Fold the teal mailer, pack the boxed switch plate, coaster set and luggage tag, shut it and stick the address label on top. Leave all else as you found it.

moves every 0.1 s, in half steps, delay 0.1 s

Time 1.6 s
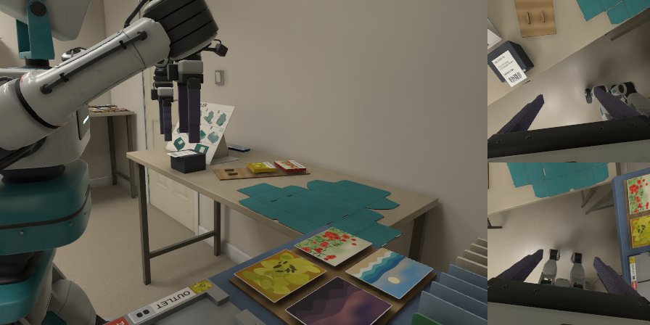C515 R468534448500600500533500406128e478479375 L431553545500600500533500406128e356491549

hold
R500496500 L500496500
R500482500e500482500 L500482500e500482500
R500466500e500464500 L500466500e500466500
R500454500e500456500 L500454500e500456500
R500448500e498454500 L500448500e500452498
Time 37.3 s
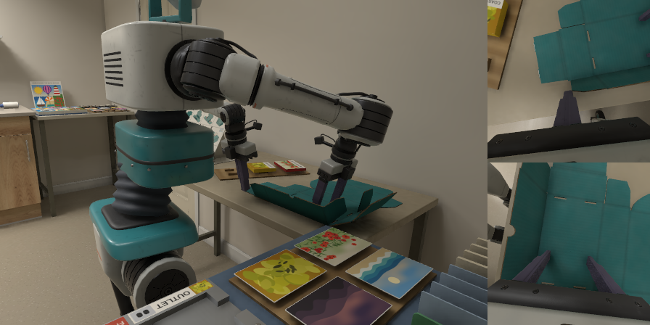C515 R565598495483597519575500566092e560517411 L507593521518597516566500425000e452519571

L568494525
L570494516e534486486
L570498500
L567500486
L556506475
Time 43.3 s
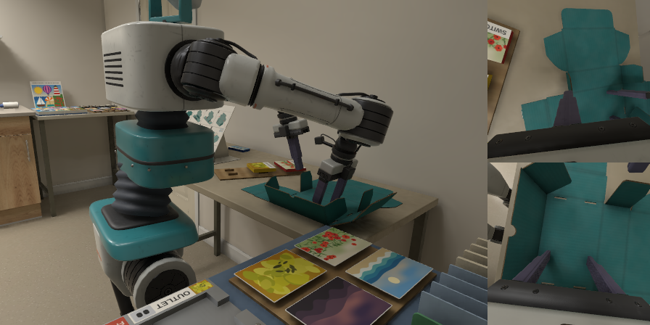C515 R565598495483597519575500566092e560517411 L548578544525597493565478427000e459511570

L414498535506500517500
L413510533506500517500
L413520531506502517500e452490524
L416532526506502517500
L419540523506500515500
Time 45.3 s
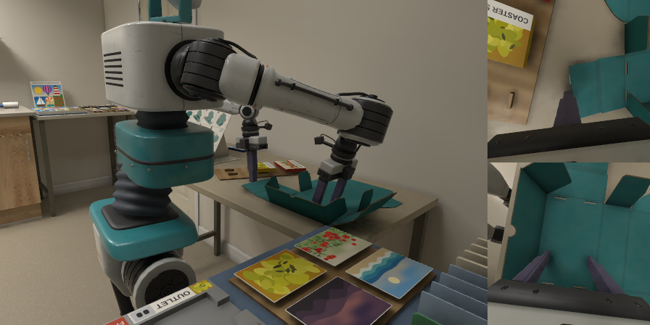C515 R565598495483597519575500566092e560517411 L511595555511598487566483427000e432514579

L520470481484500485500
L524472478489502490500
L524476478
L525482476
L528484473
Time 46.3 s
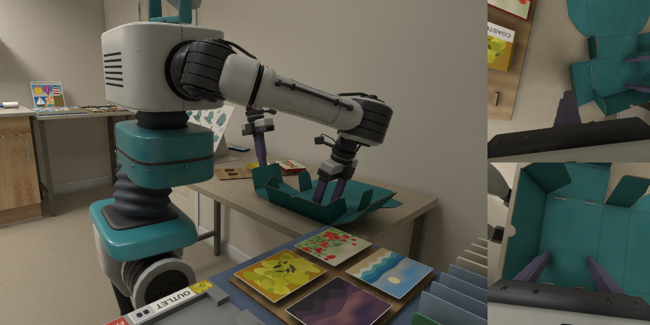C515 R565598495483597519575500566092e560517411 L522577543518596480564473428000e438510579

L548460450
L554470442e561484481
L559480437
L559490437
L556498442500502500500
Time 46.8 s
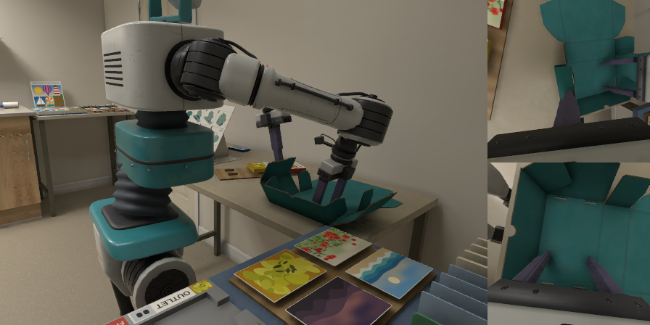C515 R565598495483597519575500566092e560517411 L536569527518596480564473428000e456507573

L540490460501514498500
L523476482505528495500
L517464494506536492500
L520460497507538494500
L523460501507538494500
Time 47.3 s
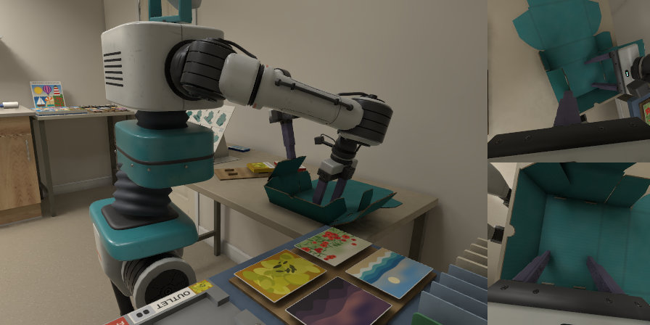C515 R565598495483597519575500566092e560517411 L543561521517596480542475413000e464504568

L525462502507536494500
L529468510507536494500
L531478517507536494540
L531494526507536494540
L531506534507536494540
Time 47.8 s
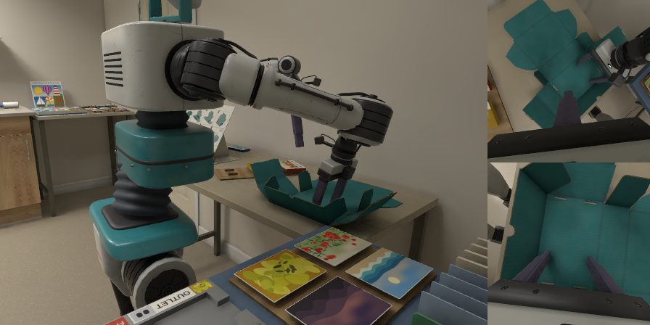C515 R565598495483597519575500566092e560517411 L550554524516597481509479403000e470500564

L530516538507536494540
L526522539507536494540e510498491
L526528539507536494540
L526532539507536494540
L522542534509536494540
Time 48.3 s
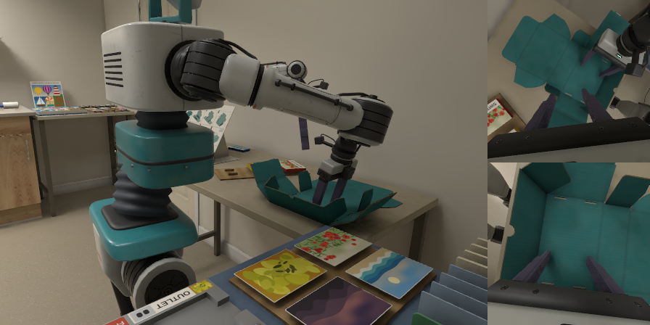C515 R565598495483597519575500566092e560517411 L556560535514597481474485404086e474501561

L516552525508536492536
L508560515506536492500
L500564510507536494500
L496566507509536494500
L494566508509536494500
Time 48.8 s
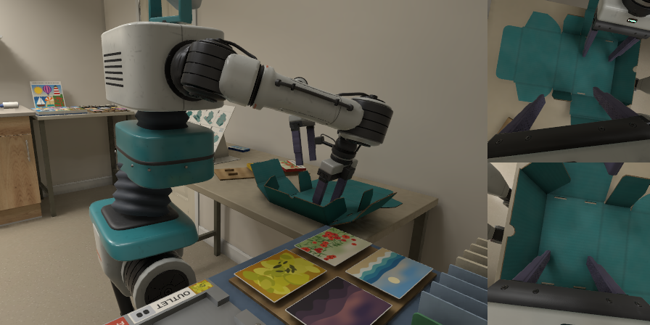C515 R565598495483597519575500566092e560517411 L557575538514598483443494418122e474508559

L490564511507536494500
L491558512505534495500e489518505
L494544508503520497500
L499528502502506500500
L500516500
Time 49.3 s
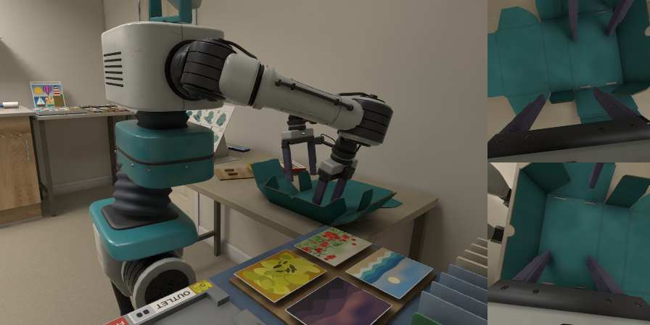C515 R565598495483597519575500566092e560517411 L555588540514598485425500434122e472513560

L502510500500500500500
hold
hold
hold
L492496494
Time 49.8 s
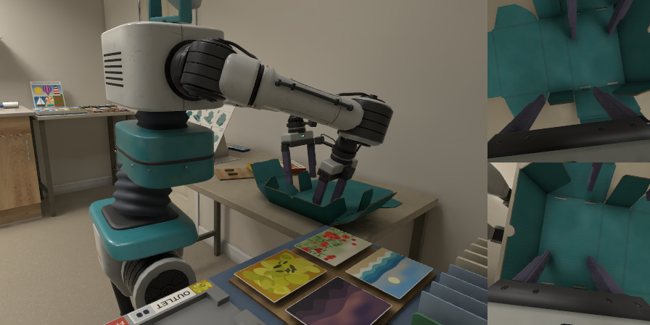C515 R565598495483597519575500566092e560517411 L555589540514598485425500434122e472514560

L483490488
L480480484495500505500
L479472480490500511500
L476470475489500513500
L471472472489500515500
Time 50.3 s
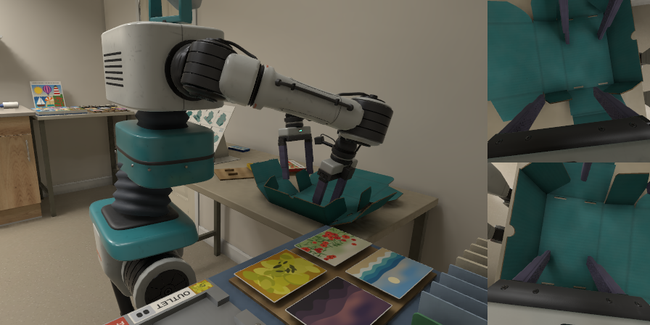C515 R565598495483597519574500567093e560517411 L550582536510598481426494433123e470512562

L466480471491502512500
L464490468
L463498466497500505500
L461506466499500502500
L464512468497502505500
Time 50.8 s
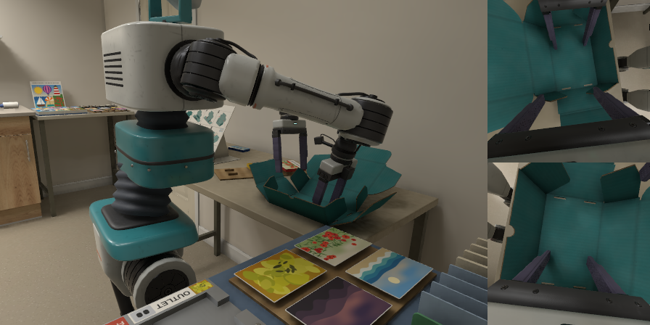C515 R565598495483597519574500567093e560517411 L543577530508597479426492433123e467510565

L466516471496502507503
L477522479502500500500e486502510
L485528487508500492491
L494528491505500497500
L502526491499502504469
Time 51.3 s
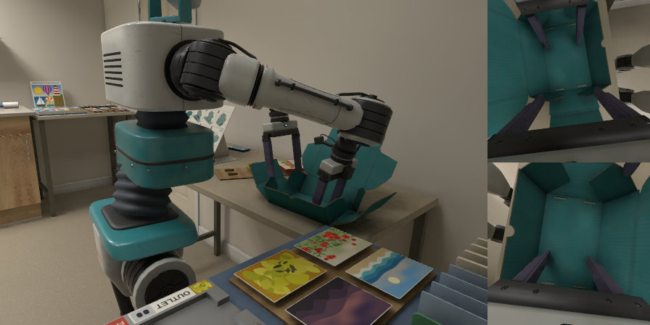C515 R565598495483597519574500567093e560517411 L538578525516598485425502433117e461510569

L506528492
L507530494497500505478
L505534497
L503532497497500505477
hold
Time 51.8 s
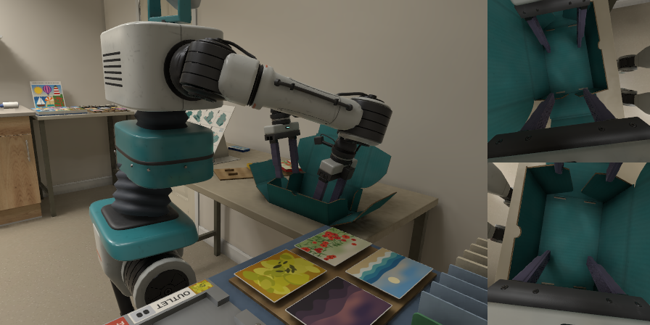C515 R565598495483597519574500567093e560517411 L540580523516598486425502434052e463511568

hold
hold
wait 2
L501524504499498502487
L500524502502496501477
L499526502506496499500
